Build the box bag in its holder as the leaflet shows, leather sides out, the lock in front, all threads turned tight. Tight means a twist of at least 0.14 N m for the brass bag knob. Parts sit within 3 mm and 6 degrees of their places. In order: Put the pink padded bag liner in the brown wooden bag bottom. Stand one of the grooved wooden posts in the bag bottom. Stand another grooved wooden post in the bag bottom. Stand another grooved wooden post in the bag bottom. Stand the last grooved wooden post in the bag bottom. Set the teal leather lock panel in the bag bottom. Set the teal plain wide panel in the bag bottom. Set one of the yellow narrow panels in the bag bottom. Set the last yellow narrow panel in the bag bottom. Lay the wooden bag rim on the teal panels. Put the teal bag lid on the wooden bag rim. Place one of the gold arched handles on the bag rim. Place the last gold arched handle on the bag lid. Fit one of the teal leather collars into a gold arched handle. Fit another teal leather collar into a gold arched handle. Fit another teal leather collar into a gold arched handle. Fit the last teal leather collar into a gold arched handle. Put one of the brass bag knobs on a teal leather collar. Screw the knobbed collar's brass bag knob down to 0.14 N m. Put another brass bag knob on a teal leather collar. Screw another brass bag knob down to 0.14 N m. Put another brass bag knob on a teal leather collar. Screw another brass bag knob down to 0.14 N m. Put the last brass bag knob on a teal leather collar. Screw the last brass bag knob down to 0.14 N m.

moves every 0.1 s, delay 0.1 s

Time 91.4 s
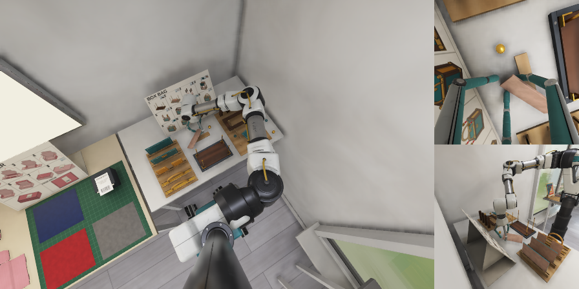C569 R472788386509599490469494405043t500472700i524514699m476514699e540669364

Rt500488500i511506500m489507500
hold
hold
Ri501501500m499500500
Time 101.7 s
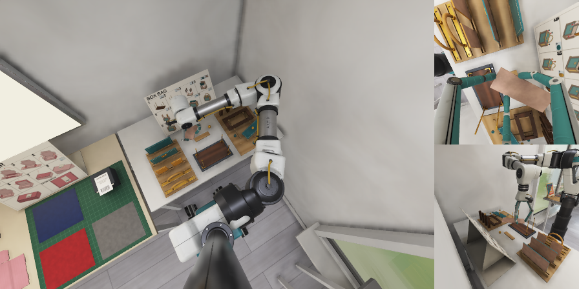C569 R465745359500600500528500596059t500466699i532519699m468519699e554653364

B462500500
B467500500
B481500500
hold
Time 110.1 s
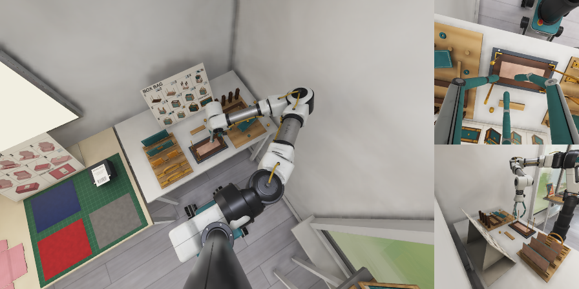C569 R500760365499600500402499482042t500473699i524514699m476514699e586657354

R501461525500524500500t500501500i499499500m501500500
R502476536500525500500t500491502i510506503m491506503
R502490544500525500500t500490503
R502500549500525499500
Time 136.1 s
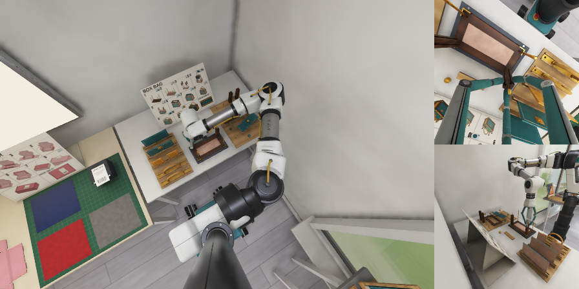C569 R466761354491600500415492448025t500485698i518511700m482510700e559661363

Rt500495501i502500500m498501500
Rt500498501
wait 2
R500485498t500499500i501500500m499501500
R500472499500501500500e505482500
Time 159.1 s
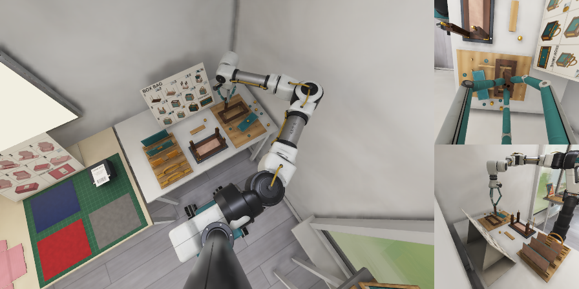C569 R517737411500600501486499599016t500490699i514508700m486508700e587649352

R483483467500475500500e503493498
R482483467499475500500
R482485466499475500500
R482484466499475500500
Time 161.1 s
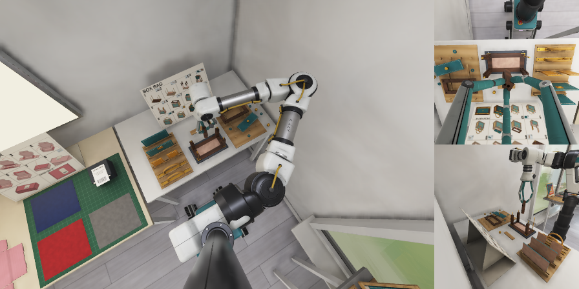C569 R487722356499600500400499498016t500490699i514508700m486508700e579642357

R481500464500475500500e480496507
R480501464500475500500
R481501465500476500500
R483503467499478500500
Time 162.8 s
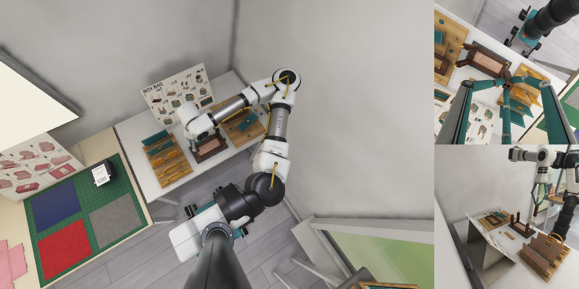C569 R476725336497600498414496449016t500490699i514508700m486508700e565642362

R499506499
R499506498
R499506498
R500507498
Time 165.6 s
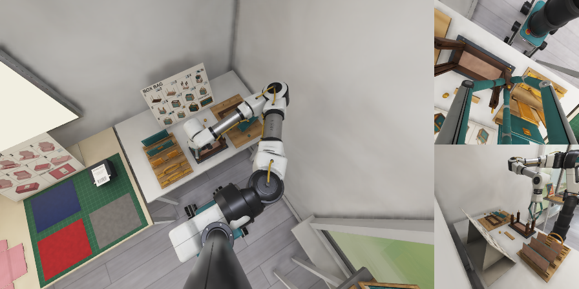C569 R476757337496600498414496449016t500490699i514508700m486508700e563660362

hold
hold
hold
R499499499500500501500
R499499498500501501500
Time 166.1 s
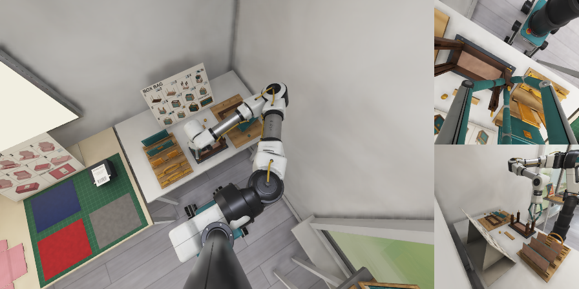C569 R476759337496600498414496449016t500490699i514508700m486508700e563662362

R500501498
R500504498
R500505499498500501500
R499504499497500501500
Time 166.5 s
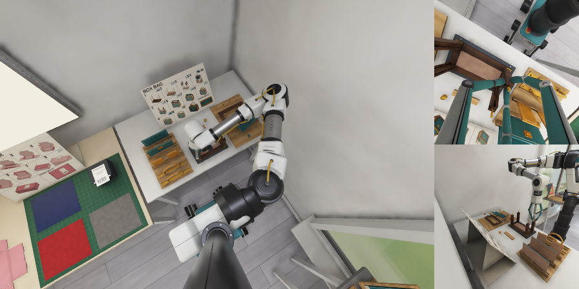C569 R476760337495600498414495450016t500490699i514508700m486508700e564662362

R499503499
R499502498
R499502498
hold
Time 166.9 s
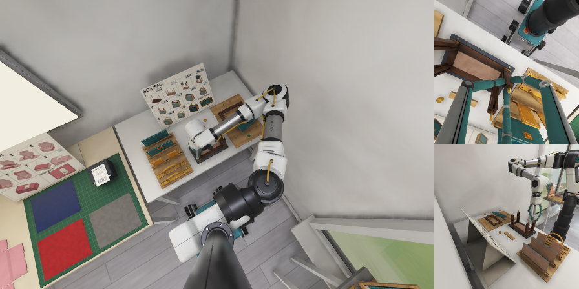C569 R476761337494600495414493450016t500490699i514508700m486508700e565663362

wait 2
Rt500499501i499500500m501500500
hold
Rt500500499i500500499m499500500
R500499499t500500499i501500500m499500500
Rt500499500i501501500m499501500
Rt500498500i502501500m498502500
Rt500493500i504503500m496503500
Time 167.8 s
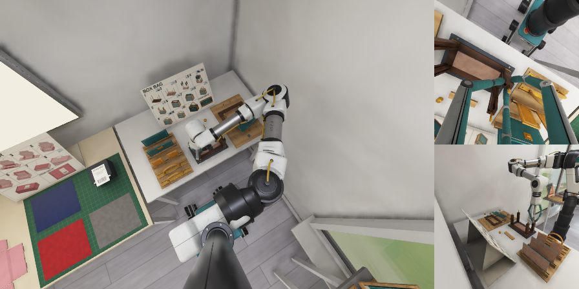C569 R476761336494600495414493450019t500488699i516509700m484508700e564663362

Rt500488500i507504499m493504499
Ri504503500m496503500
Rt500495501i502501500m498501500
Rt500498501
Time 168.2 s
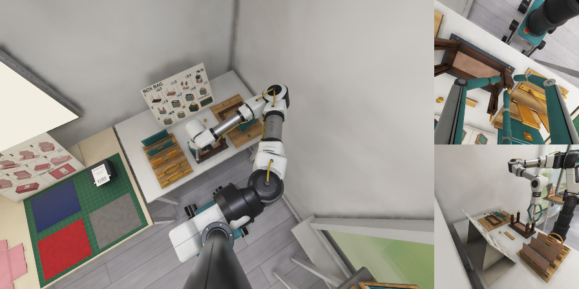C569 R476761337494600495414493450037t500477699i522513699m478513700e565663362

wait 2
R500486498t500503499i497499499m503499499e503489500
R500473498500501500500t500507498i491495497m509495497
R499462499500506500500t500502499i498499499m502499499
R497461498500512499500t500505499i494496499m506497499
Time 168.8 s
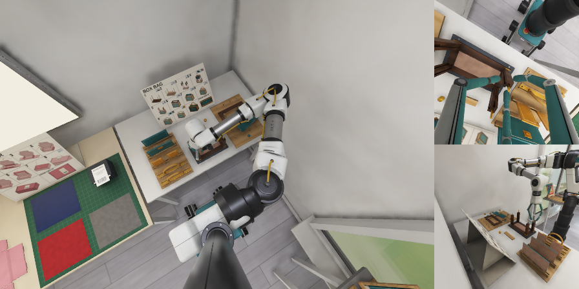C569 R476758336494600496414493450030t500478699i518511698m481511699e565661362

R490470500500518499500t500498501i503501502m497502502
R482481502500521499500
R474489504500523499500
R469492505501523499500i501501500
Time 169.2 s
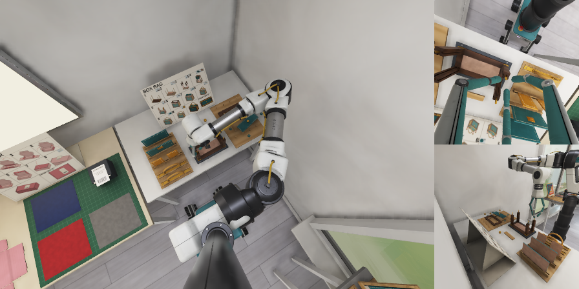C569 R473748337494600497406493466030t500479699i518510699m481511700e563656363

R466495505501523499500
R465499504500523499500e468499505
R465502505500524499500
R465503506500524499500
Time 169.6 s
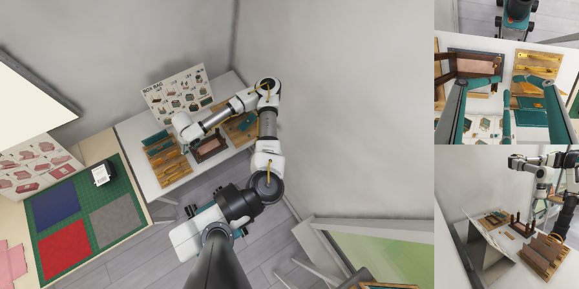C569 R463746339495600498400495492032t500478699i519511699m481511700e553656365

R465503505501524499500
R465504505501523499500
R465503505500523499500
R464503506500523499500
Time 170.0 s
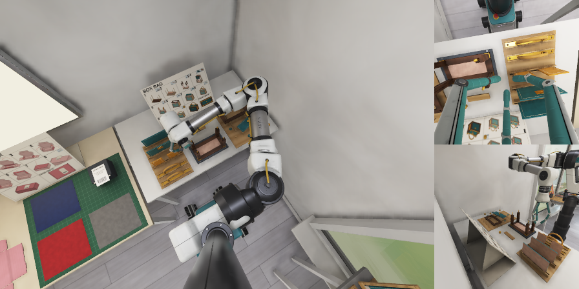C569 R452747341496600500402496519032t500478699i519511699m481511700e541657365

R465504506500524499500
R465504506500524499500
R465504505500524500500
R465503506500523500500
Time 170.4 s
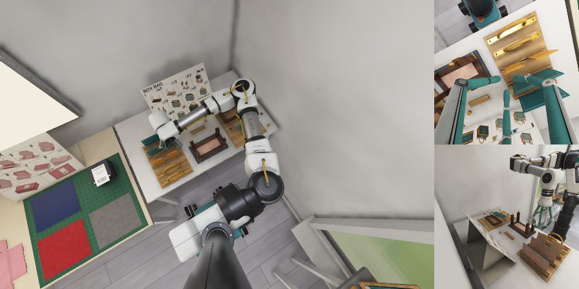C569 R440749344498600500411498545032t500478699i519511699m481511700e529659364

R465504506500523500500e467505493
R465504506500523499500e467503492
R464503505500523499500
R465503505500523499500
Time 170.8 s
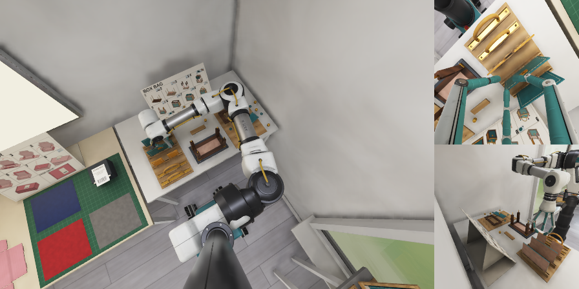C569 R429751347499600500426499567032t500478699i519511699m481511700e518661362

R468503505500522500500
R472502505500519500500
R482501503501512500500
R491500501501506500500
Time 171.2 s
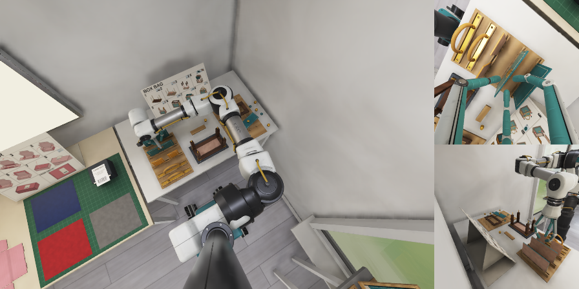C569 R418752349500600499446501584032t500478699i519511699m481511700e508663359

hold
hold
R500499498
hold
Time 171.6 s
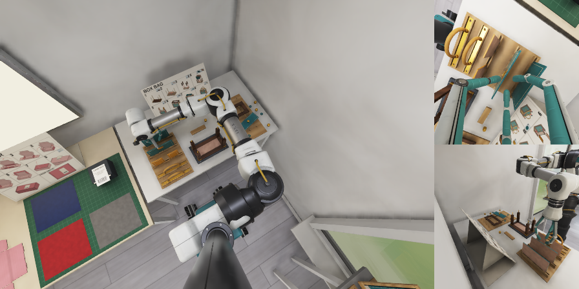C569 R416753350500600500450500587032t500478699i519511699m481511700e506663358

R500504497
R501512496501500501500
R502520495502500502500
R502524496
R501523498
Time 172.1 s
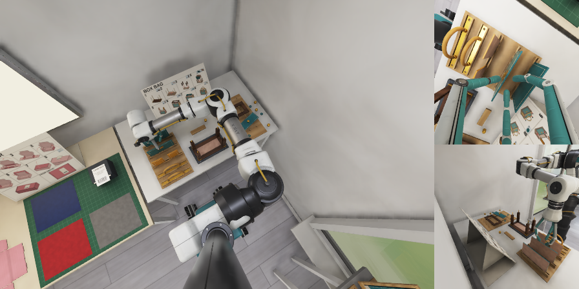C569 R417756349500600501450499587032t500478699i519511699m481511700e507665358

R500519498501500501500
R499513499
R500507498
hold
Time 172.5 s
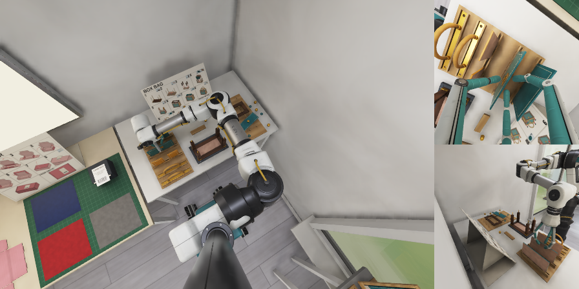C569 R417763348498600502450497587032t500478699i519511699m481511700e507669358

hold
hold
Rt500508501i492495501m510494500
Rt500507501m509495500
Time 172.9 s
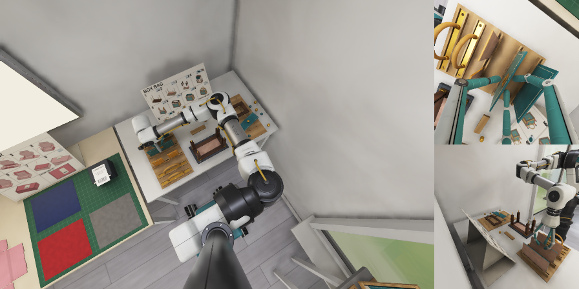C569 R417764348498600502450497587031t500478699i519511699m481511700e507670358

Rt500509501i491495500m510494500
Rt500509499i494497499
hold
Rt500505499m501499499
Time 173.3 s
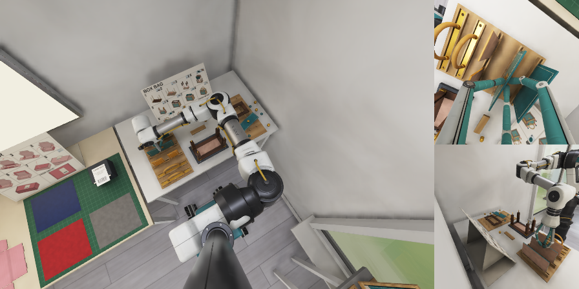C569 R417764348498600502450497587007t500490700i509505700m492505700e507670358

Rt500507499i498498500
Rt500509498i497497499m502497498
Rt500510498i497495499m503496498
Rt500509497i496494498m503494498
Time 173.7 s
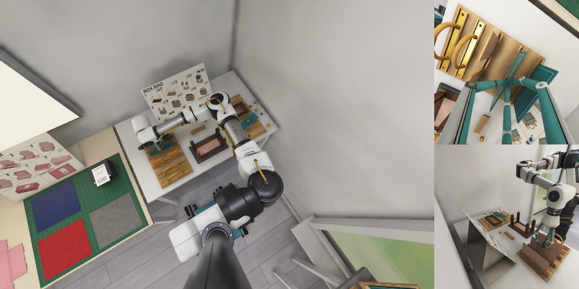C569 R417764348498600502450497587005t500493700i508506700m492506700e507670358

Rt500509496i496492497m504492497
Rt500508495i496490496m504490497
hold
hold
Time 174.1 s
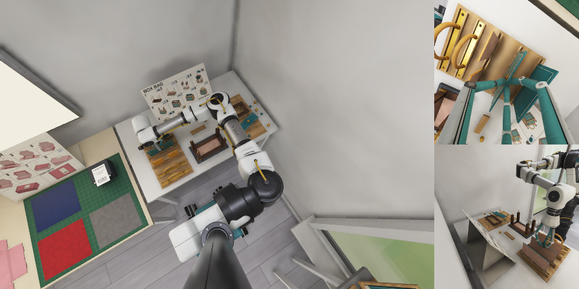C569 R417764348498600502450497587004t500492699i507504699m492504699e507670358

R499487499e500489502
R499475499e500484503
R499464499
R500464498
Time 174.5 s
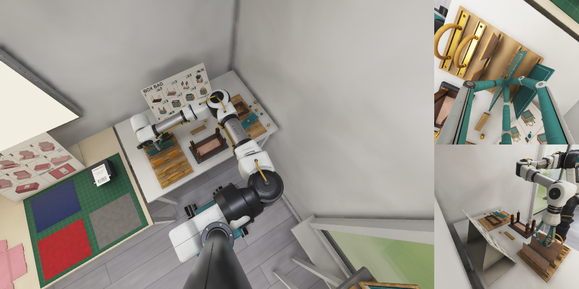C569 R417759349498600502450497587004t500492699i507504699m492504699e507667358

R500474498
R500485499
hold
hold
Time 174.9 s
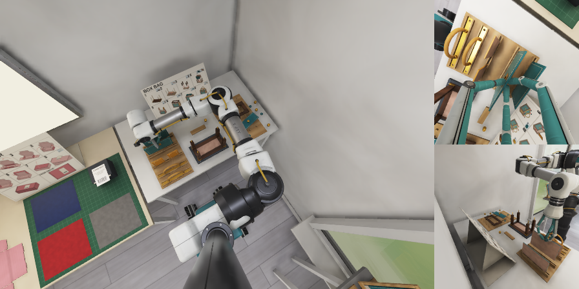C569 R417751349498600502450497587004t500492699i507504699m492504699e508663359

hold
B499500500
B493500500
B484500500
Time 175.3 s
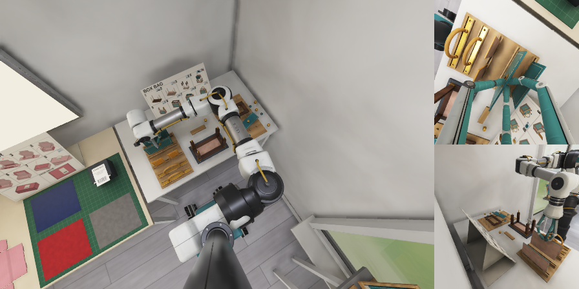C569 R417751348498600502450497587004t500492699i507504699m492504699e508663359

B480500500
B487500500
hold
hold
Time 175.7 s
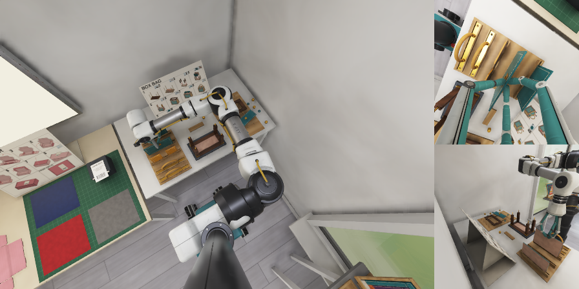C569 R416751349498600503450496587004t500492699i507504699m492504699e507663361

hold
hold
hold
hold
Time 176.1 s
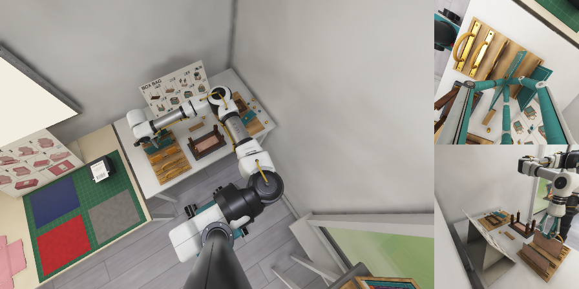C569 R417751349498600502450497587004t500492699i507504699m492504699e508663359

hold
hold
hold
R507490499
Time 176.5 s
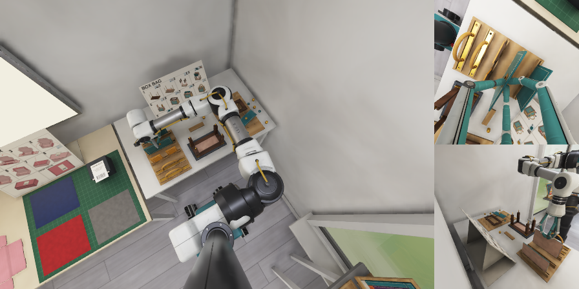C569 R417751349498600502450497587004t500492699i507504699m492504699e508663359

R515480500
R527465501
R536456501
R542449501499500499500
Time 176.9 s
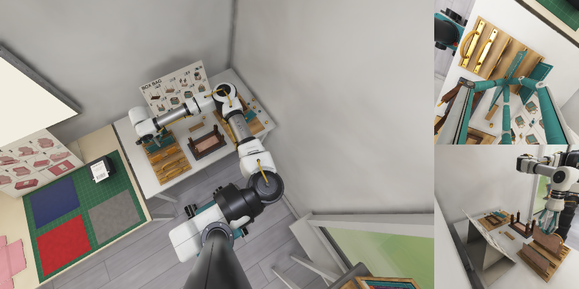C569 R423745349498600503450497587004t500492699i507504699m492504699e513660361

R545448501e543470510
R548450501
R551455501
R557468501499500499500
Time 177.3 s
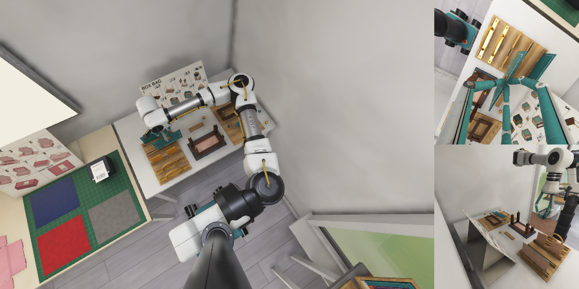C569 R437728350498600502450497587004t500492699i507504699m492504699e527651364

R563483503499500498500
R567495503
R569500503e570501494
R569502502e570500489
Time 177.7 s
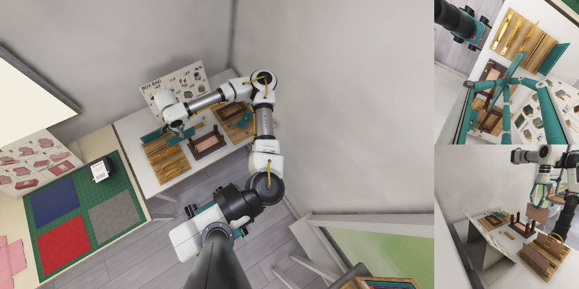C569 R458722351498600501450498587004t500492699i507504699m492504699e547647365

R568504502499500499500
R563504501
R556505501
R545505501
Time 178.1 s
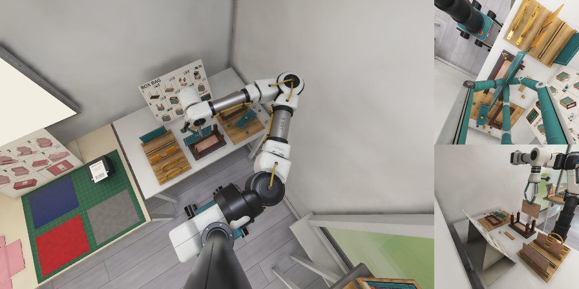C569 R480722352498600501450499587004t500492699i507504699m492504699e569646360

R534505500
R520503500
R509501499500500498500
hold
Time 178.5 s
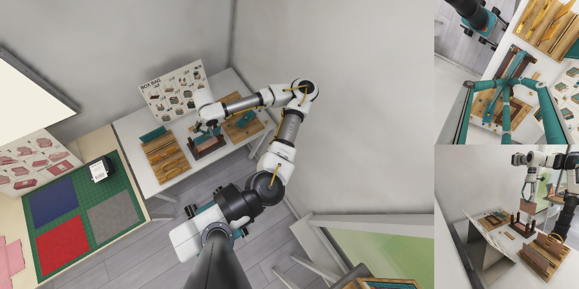C569 R491724352499600500450499587004t500492699i507504699m492504699e582648355

hold
hold
R499499499499500500500
R499500500498500501500
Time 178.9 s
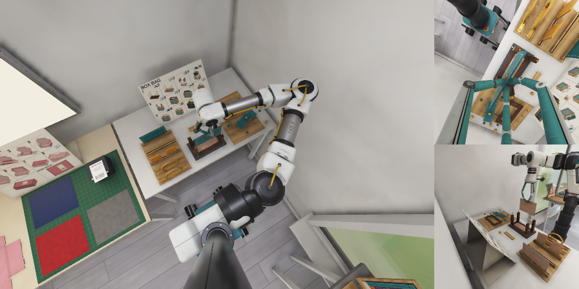C569 R491724352500600500450500587004t500492699i507504699m492504699e582648355

R498502501
R499504500
R499506499
R500506499
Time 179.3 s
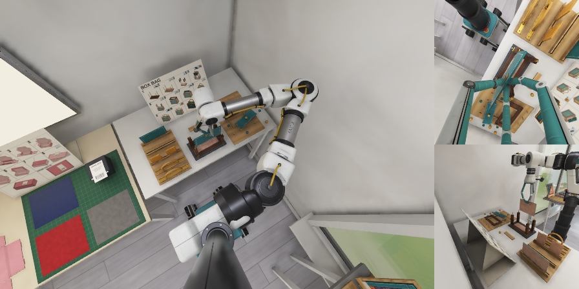C569 R491725353499600498450501587004t500492699i507504699m492504699e582648355

R500507499
R500506499
R499506498
R499506498
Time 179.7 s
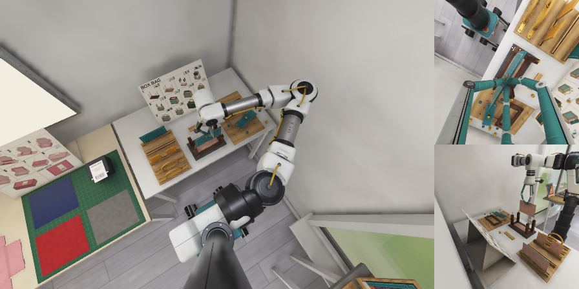C569 R491727353499600498450501587004t500492699i507504699m492504699e582650355

R499506498
R500507498
R500506498
R500506499
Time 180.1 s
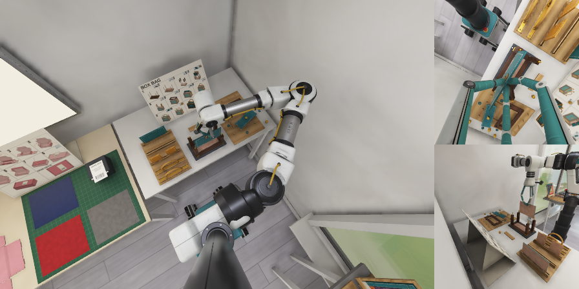C569 R491730353499600498450501587004t500492699i507504699m492504699e582651356

R499506499
R499506499
R499506498
hold
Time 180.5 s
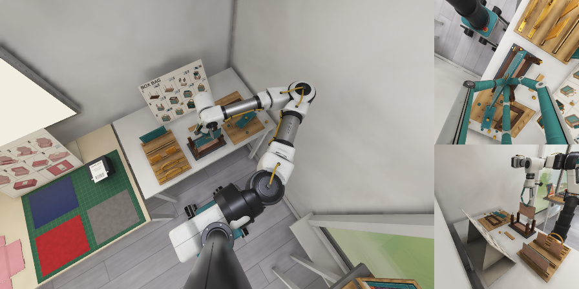C569 R491732353499600498450501587004t500492699i507504699m492504699e582652356

hold
hold
R500508498
R499519498500499499500
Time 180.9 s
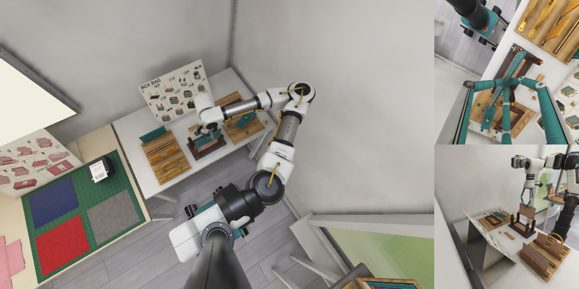C569 R491733353499600498450501587004t500492699i507504699m492504699e582653356

R499529498
R499533498
R500534498e501514499
R500534498e501513499
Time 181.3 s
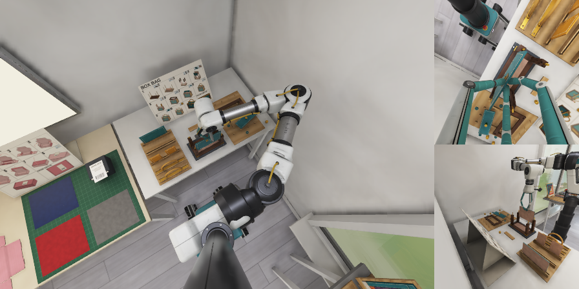C569 R491743353501600498449502586004t500492699i507504699m492504699e581656356

R500534498e500513499
R499534498
R499529498
R500523498
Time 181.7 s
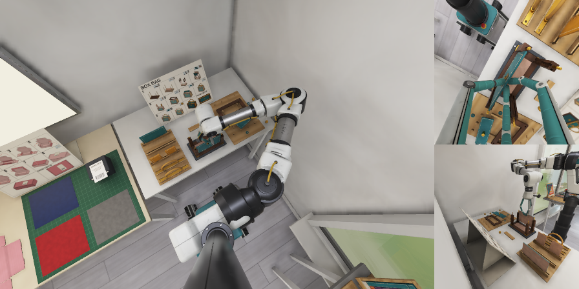C569 R491755352501600498449502586004t500492699i507504699m492504699e580661356

R500514499
hold
hold
hold
